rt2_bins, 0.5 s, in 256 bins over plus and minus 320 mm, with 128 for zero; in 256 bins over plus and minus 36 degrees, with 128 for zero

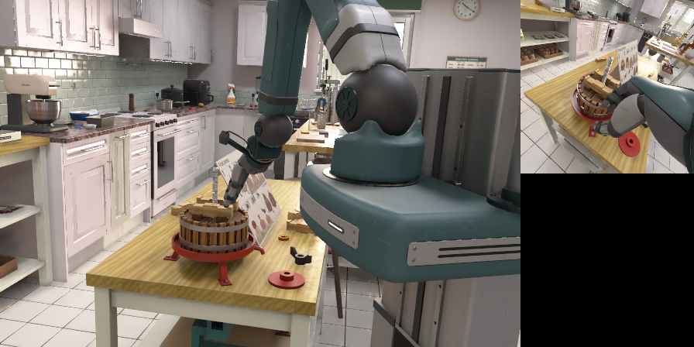R 191 -432 237, 39 -11 -92, -26 -96 0, 34, tips 16 23 125, 21 72 126, 4 71 125. Base. Camera 388 622 531, -24 -95 -21, -97 24 4

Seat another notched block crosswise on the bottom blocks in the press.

0 128 128 128 128 128 128 165 128 128 128 128 128 128 128 128 128 102 127 149
